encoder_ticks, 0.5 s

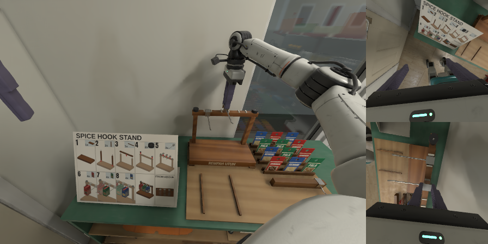R joints 102 56 -86 57 -92 106 -56, 524 -503 1082, 0 0 -100, 84 -54 0, 28. L joints 149 25 -118 81 140 -102 47, 414 151 1279, 0 0 -100, 0 -100 0, 128. Torso joints 396. Base. Head -30 36. Camera 146 -44 1381, 70 -41 -59, -50 -87 0
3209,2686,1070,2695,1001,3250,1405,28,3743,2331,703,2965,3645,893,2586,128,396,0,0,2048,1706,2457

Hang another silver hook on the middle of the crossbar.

3168,2707,1069,2730,1005,3209,1419,18,3743,2331,703,2965,3645,893,2586,128,396,0,0,2048,1707,2457
